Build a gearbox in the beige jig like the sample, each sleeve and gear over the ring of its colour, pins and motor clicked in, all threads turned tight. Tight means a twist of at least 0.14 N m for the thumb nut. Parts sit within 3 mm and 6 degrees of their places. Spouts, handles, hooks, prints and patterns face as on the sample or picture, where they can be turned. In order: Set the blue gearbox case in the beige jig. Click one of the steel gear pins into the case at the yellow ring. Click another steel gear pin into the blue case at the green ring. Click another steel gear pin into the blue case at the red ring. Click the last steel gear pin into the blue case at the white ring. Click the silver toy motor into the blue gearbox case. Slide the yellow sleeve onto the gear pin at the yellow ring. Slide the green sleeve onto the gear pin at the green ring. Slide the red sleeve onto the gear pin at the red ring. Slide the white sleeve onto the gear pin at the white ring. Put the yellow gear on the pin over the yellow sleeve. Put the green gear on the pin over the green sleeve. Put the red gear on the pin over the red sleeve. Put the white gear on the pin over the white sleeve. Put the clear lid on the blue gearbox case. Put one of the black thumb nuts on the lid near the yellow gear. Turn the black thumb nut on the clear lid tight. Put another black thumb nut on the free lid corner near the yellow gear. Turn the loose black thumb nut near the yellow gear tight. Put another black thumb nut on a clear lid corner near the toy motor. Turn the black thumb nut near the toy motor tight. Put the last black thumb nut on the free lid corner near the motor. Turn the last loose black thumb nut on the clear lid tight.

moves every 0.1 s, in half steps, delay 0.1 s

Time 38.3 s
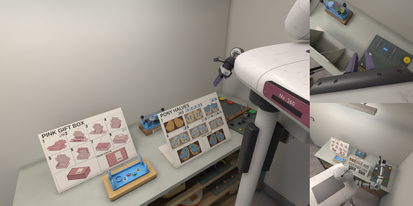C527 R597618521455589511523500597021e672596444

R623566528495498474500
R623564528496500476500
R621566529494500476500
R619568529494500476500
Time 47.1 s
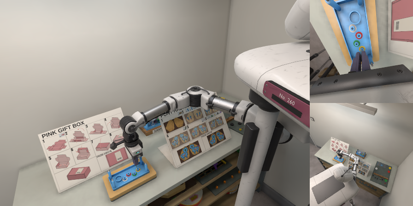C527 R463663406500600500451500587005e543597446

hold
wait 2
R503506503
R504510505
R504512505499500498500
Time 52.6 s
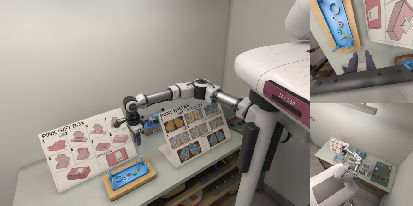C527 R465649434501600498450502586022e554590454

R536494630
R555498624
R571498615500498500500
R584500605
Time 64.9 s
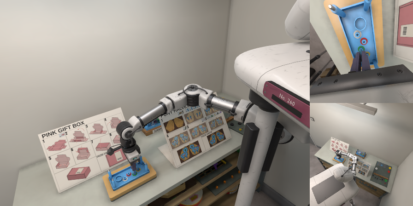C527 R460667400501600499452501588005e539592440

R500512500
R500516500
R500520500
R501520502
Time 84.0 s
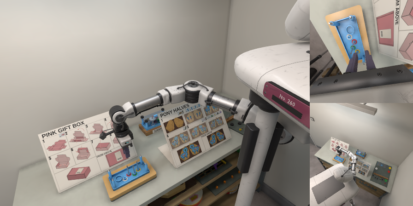C527 R453649415501600499455501589022e540586440

R513484627500508500500
R530490622500508500500
R548492617500506500500
R562496610500506500500
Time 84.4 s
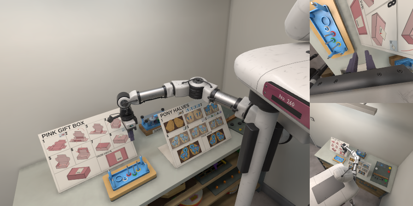C527 R459647441501600498459502591022e549585449

R573496604500508500500
R583498597502508499500
R589498592502506499500
R594500588500506500500
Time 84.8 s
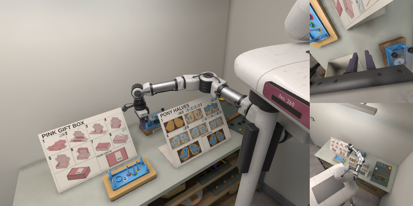C527 R475646461500600499464501593022e566583460

R597500585500508500500
R600500581500508500500
R601500579499506498500
R602500576499506498500
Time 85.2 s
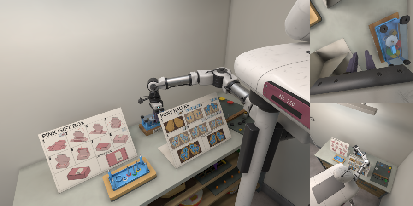C527 R496646478500600499469501595022e586582467

R603502573500508500500
R605502573500508500500
R605502573500506500500
R606502570499506498500
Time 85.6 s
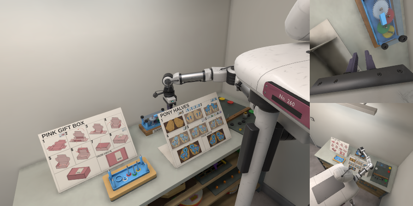C527 R518646494499600499474501596022e605582469

R610502568499508498500
R611502566500508500500
R612502563500508500500
R614502558500506500500
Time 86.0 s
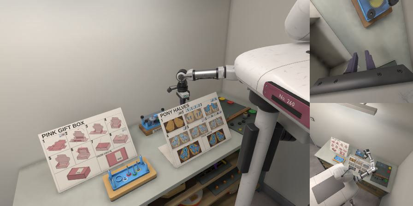C527 R541647507499600499479501598022e622582468

R616504553501506497500
R618504547502508499500
R620504542500508500500
R624506530500506500500
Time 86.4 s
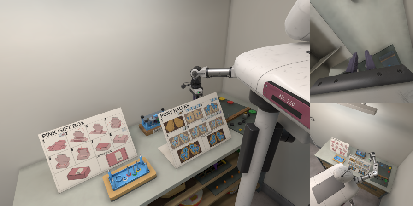C527 R566647518499600499484501599022e638582464

R624508516499506498500
R622508491499508498500e584490453
R619508469500508500500
R614512447500506500500
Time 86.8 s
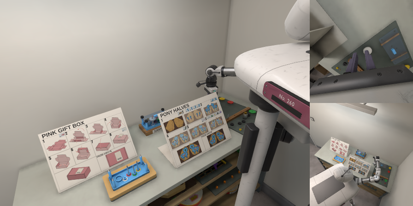C527 R591649517499600499489501599022e656581454

R606520437500506500500
R592534437500506500500
R577546445498506501500
R547548467
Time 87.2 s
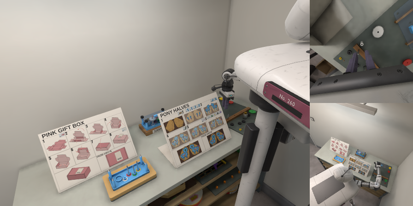C527 R611656504499600500493500600022e673582439

R519544488
R502528499499502498500
hold
R500500500
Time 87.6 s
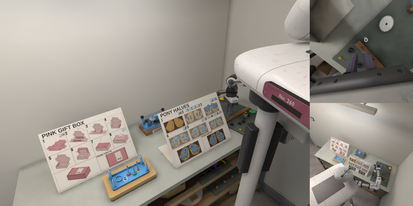C527 R613662503499600499495501600022e674585439

hold
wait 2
R498514501
R499528503
R499540503
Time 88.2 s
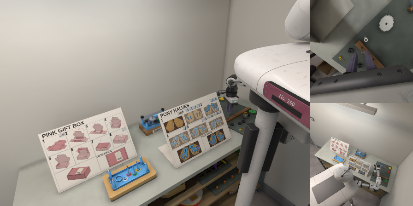C527 R613664503499600499495501600022e674586439

R500544500
R500536500
R500524500
R500512500
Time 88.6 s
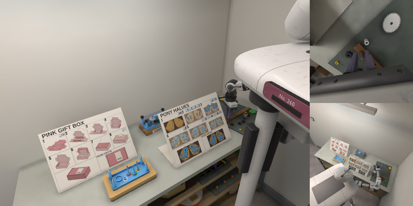C527 R613671503499600499495501600022e674590440

hold
hold
R500500500501500502478
hold
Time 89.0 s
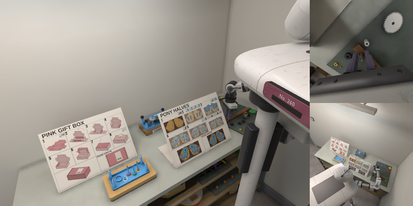C527 R613672503499600499495501600022e674590440

hold
hold
hold
hold
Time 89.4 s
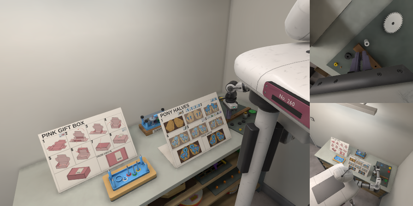C527 R613672503499600499495501600005e674590440

R500496500
R500480500
R500464500
R500454500
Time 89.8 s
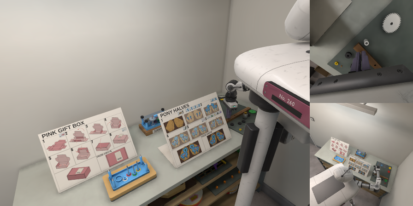C527 R613669503499600499495501600005e674588439

R500456500
R500472500
hold
hold
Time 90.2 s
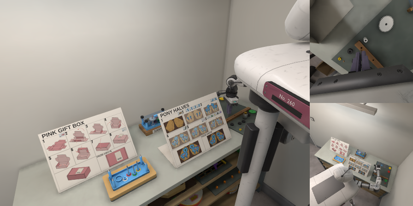C527 R613662503499600499495501600005e674585439

hold
R500476500
R494450502499498498500
R473420507499496498500
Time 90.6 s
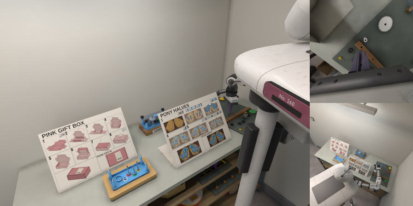C527 R613658503499600499494501600005e674583438

R448406516500494500500
R425400523500494500500
R411406525500494500500
R399416519500494500500
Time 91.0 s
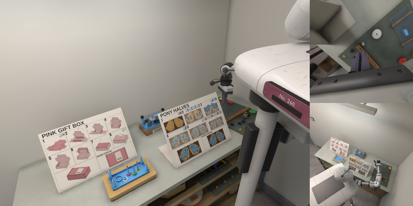C527 R599638507499600499490501599005e664574445

R391426510500492500500
R383440491500492500500e429492548
R378456474500492500500e431504547
R377472461500494500500e431498538
